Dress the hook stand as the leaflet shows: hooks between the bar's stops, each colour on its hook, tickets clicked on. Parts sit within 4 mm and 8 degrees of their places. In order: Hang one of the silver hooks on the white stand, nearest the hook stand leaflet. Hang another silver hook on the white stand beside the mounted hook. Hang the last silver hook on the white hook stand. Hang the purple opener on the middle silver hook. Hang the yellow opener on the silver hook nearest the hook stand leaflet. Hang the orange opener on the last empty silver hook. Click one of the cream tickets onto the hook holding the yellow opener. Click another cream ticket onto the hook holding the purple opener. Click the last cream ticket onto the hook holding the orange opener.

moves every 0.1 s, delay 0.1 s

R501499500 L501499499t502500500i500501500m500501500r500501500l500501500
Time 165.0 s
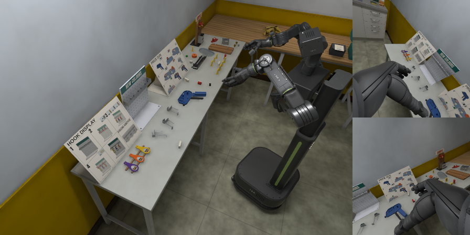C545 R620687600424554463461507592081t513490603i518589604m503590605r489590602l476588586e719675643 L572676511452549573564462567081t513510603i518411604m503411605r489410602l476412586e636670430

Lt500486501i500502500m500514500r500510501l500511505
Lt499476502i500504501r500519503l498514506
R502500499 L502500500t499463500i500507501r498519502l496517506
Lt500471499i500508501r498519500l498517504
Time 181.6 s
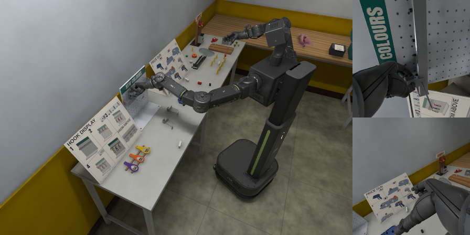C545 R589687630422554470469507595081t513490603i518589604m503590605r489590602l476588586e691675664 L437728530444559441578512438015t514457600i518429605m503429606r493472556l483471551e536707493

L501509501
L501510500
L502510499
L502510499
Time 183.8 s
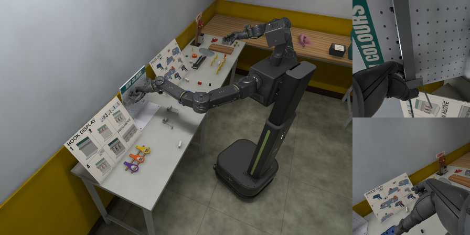C545 R589687630422554470469507595081t513490603i518589604m503590605r489590602l476588586e691675664 L436735530445558440579512439031t513470604i518427605m503427605r493472556l483471551e536709493

Li500503500m500502500
Li499505501
Li499504501
hold
hold
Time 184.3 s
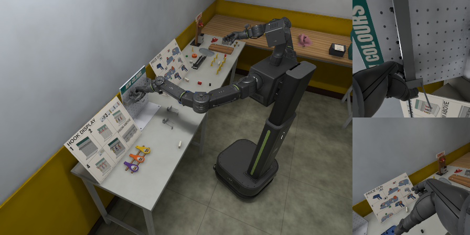C545 R589687630422554470469507595081t513490603i518589604m503590605r489590602l476588586e691675664 L436735530445558440579512439029t513470604i517429606m503428605r493472556l483471551e536709493

L503496502i501503500
L505494505
L511489510i502502499
L517484514i501501499
L526480515i501500499
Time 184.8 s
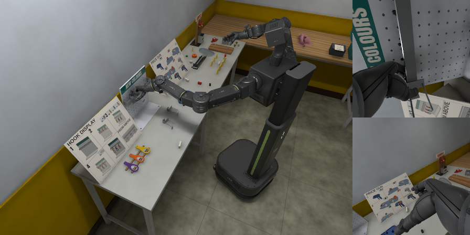C545 R589687630422554470469507595081t513490603i518589604m503590605r489590602l476588586e691675664 L438733532445558440579512439029t513470604i519430605m503428605r493472556l483471551e536708493

L532480513i499500500m500502500
L531482509i498505500
L526486506
L515492503
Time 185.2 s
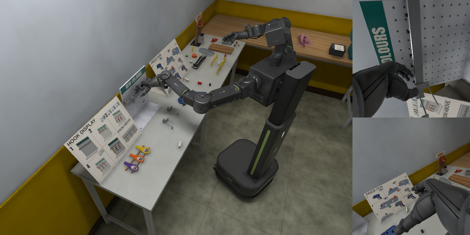C545 R589687630422554470469507595081t513490603i518589604m503590605r489590602l476588586e691675664 L447727536445558440578513439029t513470604i518429605m503429606r493472556l483471551e538707490

Lt500499501m500499500
hold
hold
hold
